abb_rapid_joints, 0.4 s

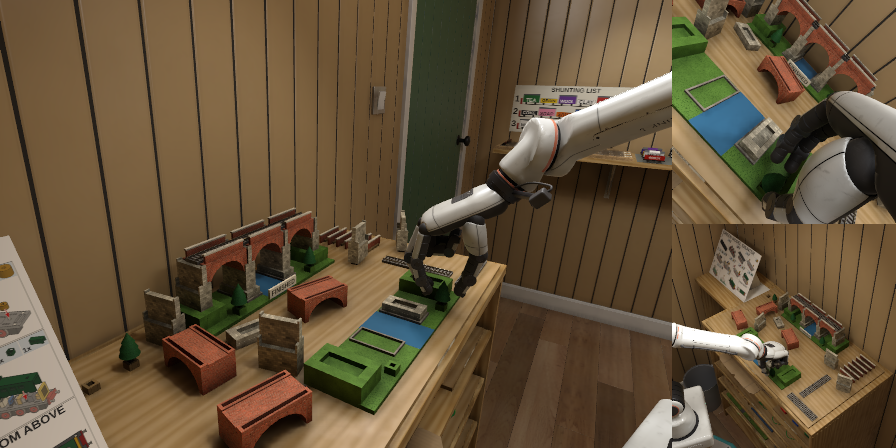R joints 4 -13 131 26 42 -75, 502 66 69, 2 -3 -100, 82 57 0, 36, tips 21 38 177, 34 95 178, 9 95 178, -14 57 93, -30 56 82. Torso joints 423. Base. Camera 72 667 417, 74 -59 -32, -62 -79 2
MoveAbsJ [3.6,-13.1,130.9,25.8,42.4,-75.3], vmax, fine, tool0;
g_MoveTo 36.3;
Set_thumb [20.8,37.5,176.8];
Set_index [33.9,95.2,178.1];
Set_middle [8.6,95.0,178.0];
Set_ring [-13.8,56.9,93.2];
Set_little [-30.4,56.4,82.4];
Set_torso [423.4];
Set_base [0.0,0.0,0.0];

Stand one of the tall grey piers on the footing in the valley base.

MoveAbsJ [3.7,-15.2,127.2,20.1,48.1,-71.7], vmax, fine, tool0;
g_MoveTo 36.1;
Set_thumb [20.9,37.6,176.8];
Set_index [33.9,95.3,178.0];
Set_middle [8.6,94.5,178.0];
Set_ring [-13.9,57.3,92.9];
Set_little [-30.4,55.4,84.4];
Set_base [0.1,0.0,0.0];
